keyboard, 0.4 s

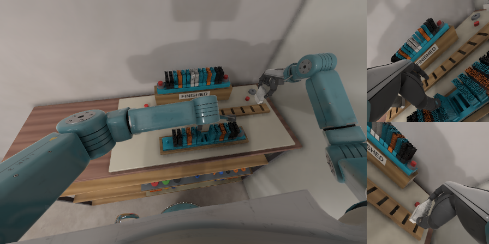R 360 441 477, 0 100 0, -15 0 99, 29, tips 15 16 124, 15 76 125, 6 45 63. L 57 476 337, 1 100 0, 16 0 -99, 40, tips 14 -9 124, 15 -84 125, 6 -44 74. Base. Camera 1370, 0 82 57, 100 0 0

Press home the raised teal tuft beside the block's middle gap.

R> r17 x15 L> r16 x1 thumb 0 -1 1
